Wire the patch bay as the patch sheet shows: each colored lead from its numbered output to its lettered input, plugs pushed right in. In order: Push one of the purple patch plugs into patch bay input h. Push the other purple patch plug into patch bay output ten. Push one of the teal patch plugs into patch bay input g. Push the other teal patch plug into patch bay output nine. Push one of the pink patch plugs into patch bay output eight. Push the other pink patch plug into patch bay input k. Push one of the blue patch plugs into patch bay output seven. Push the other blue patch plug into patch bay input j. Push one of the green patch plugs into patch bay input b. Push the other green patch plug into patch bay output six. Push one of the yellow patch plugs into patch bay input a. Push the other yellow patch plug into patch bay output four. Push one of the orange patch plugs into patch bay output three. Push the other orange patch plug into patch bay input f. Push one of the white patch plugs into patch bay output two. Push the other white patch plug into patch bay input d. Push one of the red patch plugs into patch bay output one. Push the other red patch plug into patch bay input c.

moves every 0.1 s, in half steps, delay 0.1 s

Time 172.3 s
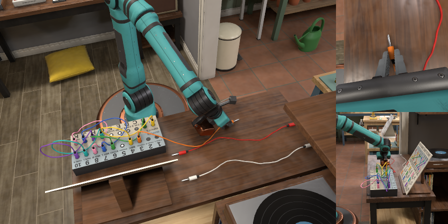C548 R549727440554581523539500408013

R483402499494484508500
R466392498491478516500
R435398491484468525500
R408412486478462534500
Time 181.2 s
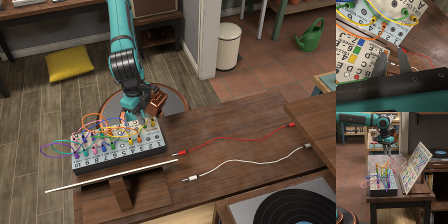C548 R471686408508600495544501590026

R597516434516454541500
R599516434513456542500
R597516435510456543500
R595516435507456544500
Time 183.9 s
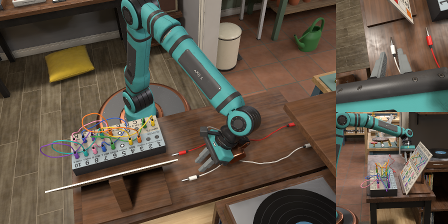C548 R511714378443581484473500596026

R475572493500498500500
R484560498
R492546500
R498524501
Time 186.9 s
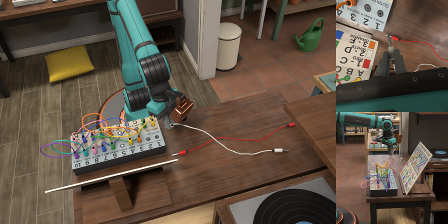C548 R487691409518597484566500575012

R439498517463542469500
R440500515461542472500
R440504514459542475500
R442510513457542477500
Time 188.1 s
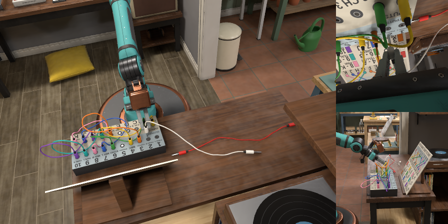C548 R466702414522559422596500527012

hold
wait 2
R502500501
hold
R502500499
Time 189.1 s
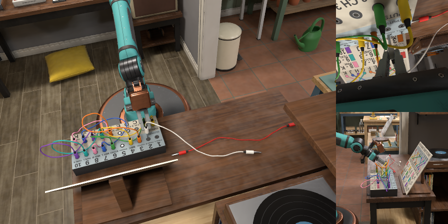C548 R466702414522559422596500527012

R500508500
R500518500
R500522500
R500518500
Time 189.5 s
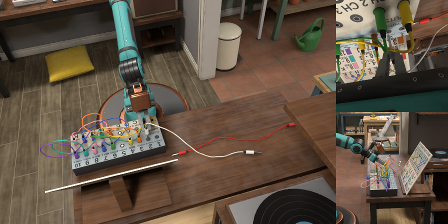C548 R466705414522559422596500527012

R500514500
R500512500
hold
R499504502
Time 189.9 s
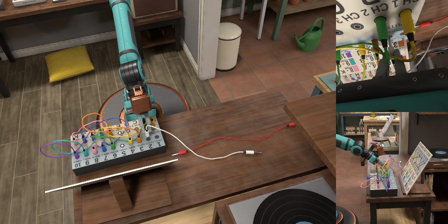C548 R466707414522559422596500527012

hold
hold
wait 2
R500506500
R500514500
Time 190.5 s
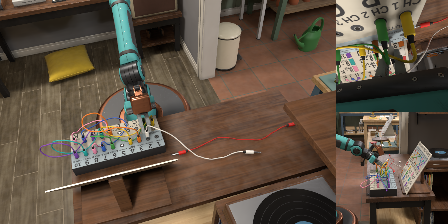C548 R466708414522559422596500527012

R500520500
R500524500
R500522500
R500526500
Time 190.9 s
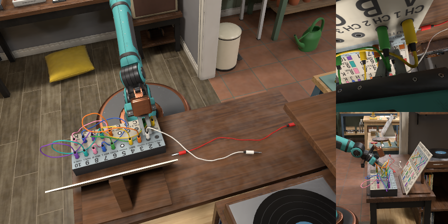C548 R466710414522558422596500527012

R500530500
R500532500
hold
hold
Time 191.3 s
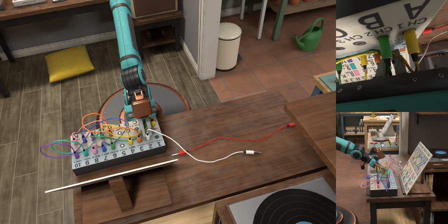C548 R466713414522557421596500527012

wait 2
R500508500
R500498500
R500496500
hold
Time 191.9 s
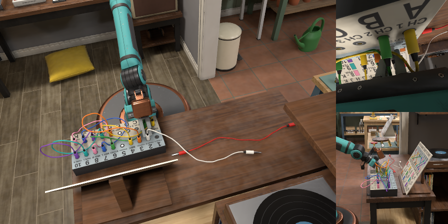C548 R466713414522559422596500527012

hold
hold
R499496502500500500513
hold
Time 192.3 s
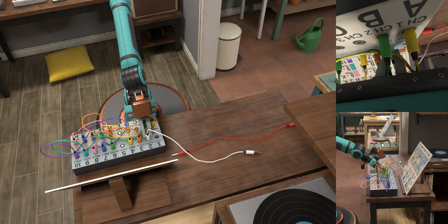C548 R466712414522559423596500527024

hold
hold
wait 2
R493480525502504501500
R488460551506508502500
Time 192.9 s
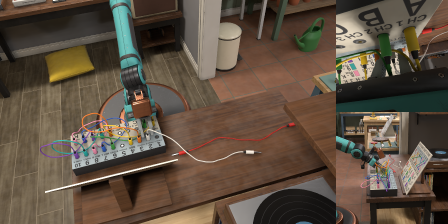C548 R466712414522560423596499526025

R488438574512514503500
R492428580515520504500
R509430560519526505500
R530442533524532503500
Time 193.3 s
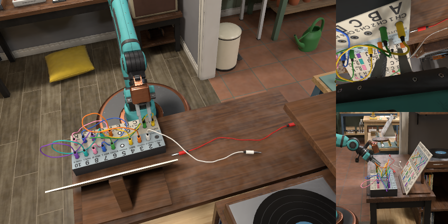C548 R464702426514565426598500518026

R550452506526534502500
R568456489532538501500
R585454478536544500500
R600454471542550496500
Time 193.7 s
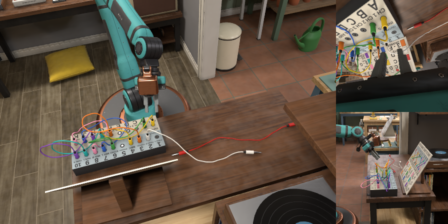C548 R473693428498577436600499496025

R608454469542552493500
R607462470543552489500
R604474472542552485500
R600488472540552482500
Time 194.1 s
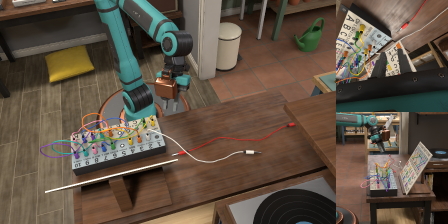C548 R493685422485592464592500460025

R600500474539552479500
R599508472536550474500
R597514473534550471500
R595516473531552468500
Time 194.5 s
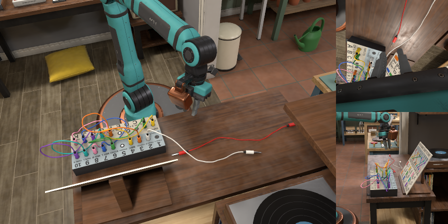C548 R510685417491599489574499433025

R595516474530552468500
R594516473527552465500
R595514473524552463500
R594514474520552460500
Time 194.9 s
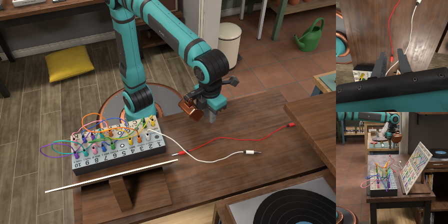C548 R525688412507600504552500415025

R594516475516552459500
R591526473513552457500
R588538474509552457500
R579558476505550458500
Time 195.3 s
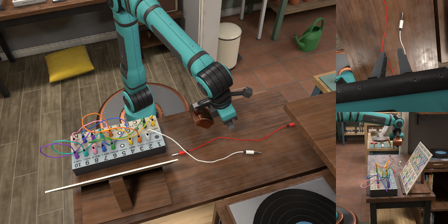C548 R542692408532594507522500403025

R569574480503546460500
R556580484500540464500
R543574486499534470500
R526550491498524480500
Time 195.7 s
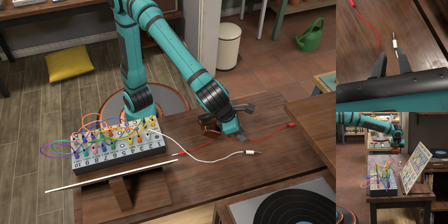C548 R555707404555584496493500400025

R512524495
hold
hold
hold
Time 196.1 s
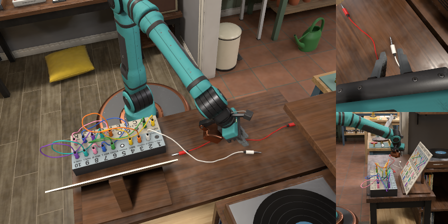C548 R557710403558581493488500401025

hold
R498498502
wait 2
R510524503500498498500
R522550501500494498500
R528572499500492500500
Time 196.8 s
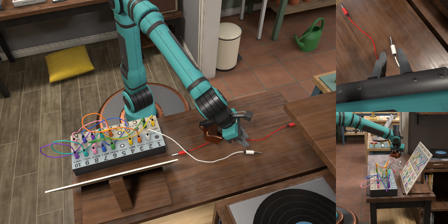C548 R558714403559581494489500401025

R526572497
R514558501
R506544501
R500524502
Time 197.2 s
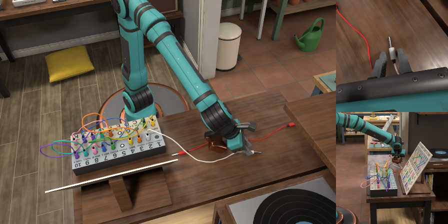C548 R562726403558581495491500400025

hold
R498500502500498500500
hold
R498498502500500500475
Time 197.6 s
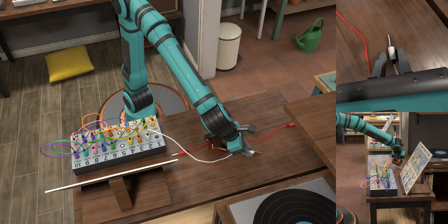C548 R562727403559581495492500400025

hold
hold
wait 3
R498468500500494502500
R496436500500488504500
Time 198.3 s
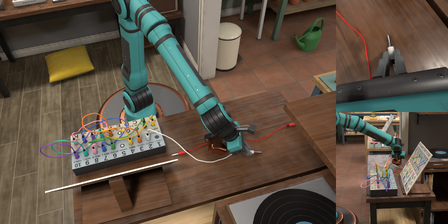C548 R562727403558581495492500400012

R484406503499478510500
R468396508499470516500
R446400513496462526500
R427414516495456534500
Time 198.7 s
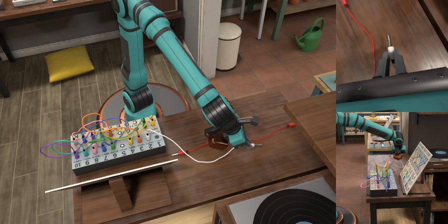C548 R560714403554584501503500400012

R412436518493452537500
R404450519492450539500
R400460521489452538500
R398460521485452539500
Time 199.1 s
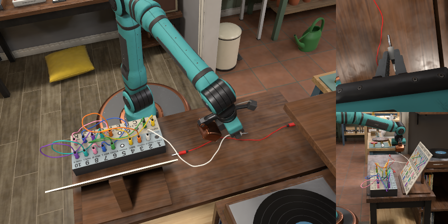C548 R544701406530595510535499406012

R398462521480452537500
R398464521478452536500
R396468522475450534500
R393472523474450530500
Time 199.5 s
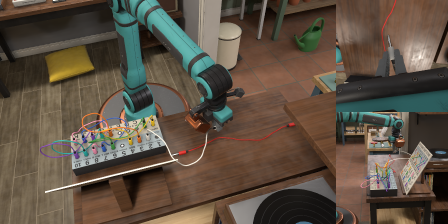C548 R528695409509599505558499418012

R390478523471450528500
R389482523469450526500
R385490524467450523500
R384494525467450520500
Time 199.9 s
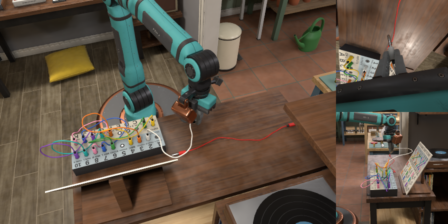C548 R506691413491599486582499443012

R381498526466450517500
R380498525465448514500
R380498524464448512500
R382498526463450509500
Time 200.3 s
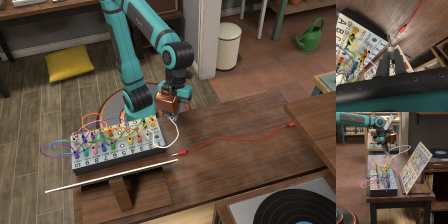C548 R488690417489593466595499468012

R392500523465454507500
R402500523468458503500
R413500519472462501500
R424502516474466499500
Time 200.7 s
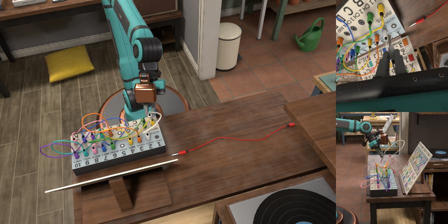C548 R468690420499584445600499497012

R434504514476470499500
R437504513478474498500
R442510513478474497500
R447520511478476496500
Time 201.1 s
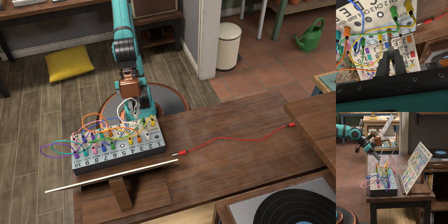C548 R454691423513574434598499519012

R453530510477476495500
R461538507477478494500
R474548503479482494500
R487544500482488496500
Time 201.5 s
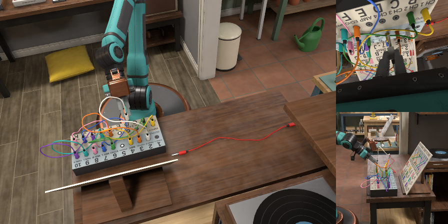C548 R446697425526563427594499533012

R496530501
hold
hold
hold
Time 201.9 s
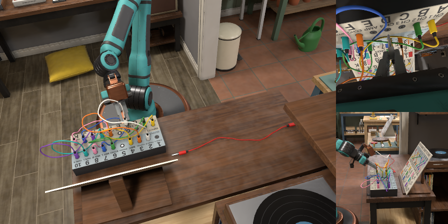C548 R445702425530558424593500537012

hold
hold
R501498498
hold
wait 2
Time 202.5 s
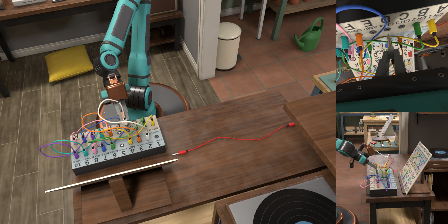C548 R445702425530558425593500537012

R500510500
R503520499
R503522499
R500518500
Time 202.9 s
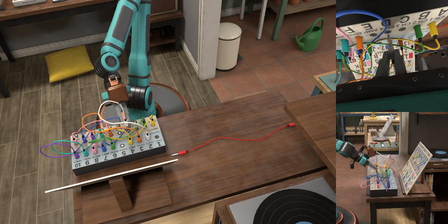C548 R446704425530558424593500537012

R499516502
R500514500
R500510500
hold
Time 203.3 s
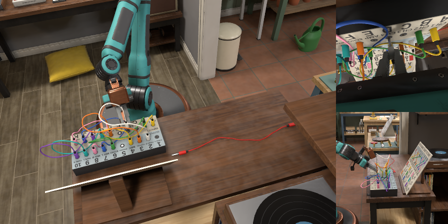C548 R446707425530558425593500537012

hold
hold
R500506500
R498512499
R498520499
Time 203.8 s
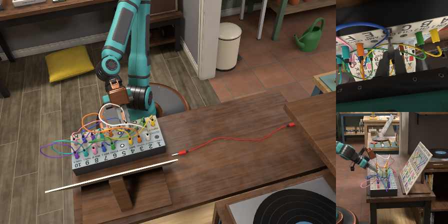C548 R446708425530558424593500537012

R498524499
R498524499
R500526500
R500530500
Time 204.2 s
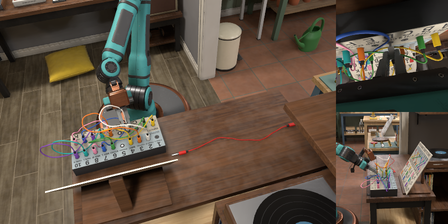C548 R445711425530557424593500537012

R500528500
R498520499
hold
hold
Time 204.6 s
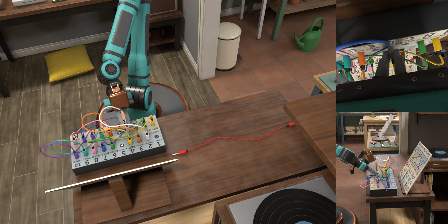C548 R446713425530556423593500537012

hold
R498508499
R498498499
hold
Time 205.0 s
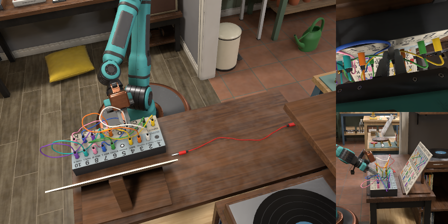C548 R446713425530557424593500537012

R498496499
hold
hold
R500496500500500500513
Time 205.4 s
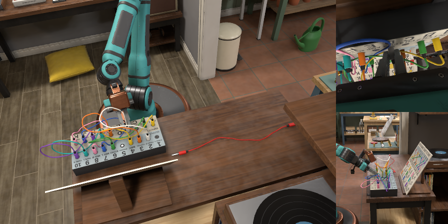C548 R446713425530559425593500537012

hold
hold
hold
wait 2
R490480524502498501500
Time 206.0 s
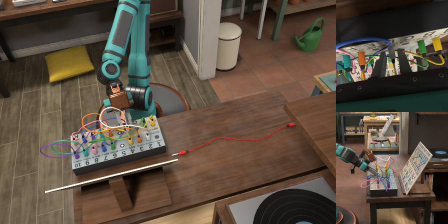C548 R446712425530559425593500537025

R480460550504496501500
R469438578506494502500
R468430588509490504500
R483420577519482510500
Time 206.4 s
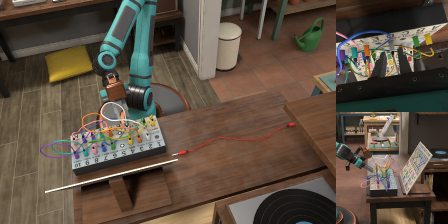C548 R441703436532561428591500541025

R505418557528472515500
R528432520532468517500
R542452493531468519500
R551464473530468520500
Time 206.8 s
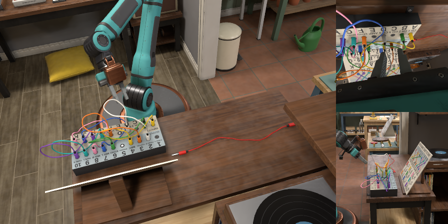C548 R445691442536575445583500556025

R558468464529466522500
R562470459528466523500
R567474456528464526500
R570480456528462528500
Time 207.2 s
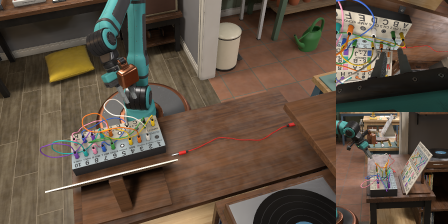C548 R455686436533588467570501571025

R574488455528458531500
R578500453527456534500
R580508454525456539500
R582514453523454542500
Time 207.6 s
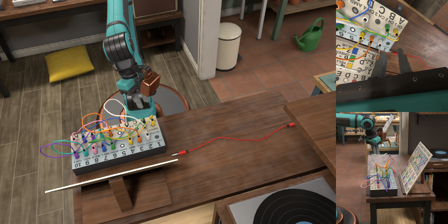C548 R466685429521597487552500585025

R582516454520454544500
R580516453517454545500
R579516454514456546500
R576518456510456547500
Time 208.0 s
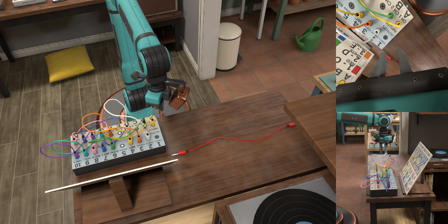C548 R481688420494600501526501597025

R576522456507456548500
R574534458504456548500
R569548460500456546500
R559568465497460542500
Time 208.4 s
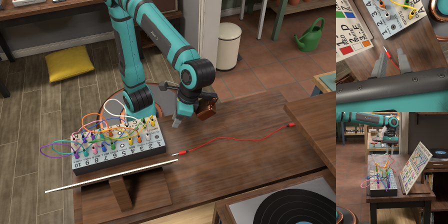C548 R496694411461592498495500600025

R547580472496466536500
R537578480495472530500
R525562486494478521500
R511536494
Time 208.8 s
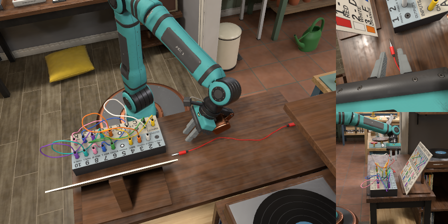C548 R503707406446583488478500597025

R504514499
hold
R498496501500500500500
hold
R494506500
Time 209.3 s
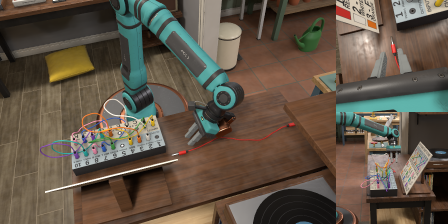C548 R504710406443581485474500597025

R484530498
R474556495
R471570494
R474570495500498500500
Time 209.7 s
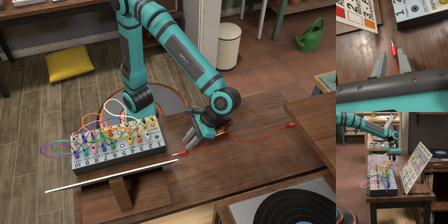C548 R501718405443581485474500597025

R484556498
R492542500
R497522503
hold
